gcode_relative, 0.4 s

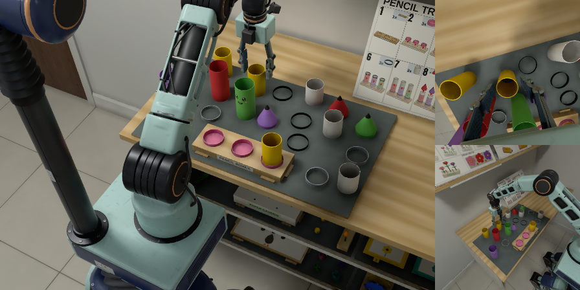R 627 94 97, -1 0 -100, 0 -100 0, 68. Base. Camera -486 -511 1189, 55 38 -74, 50 -86 -8

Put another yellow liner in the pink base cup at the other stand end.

G91 G1 X0.1 Y0.2 Z-3.4
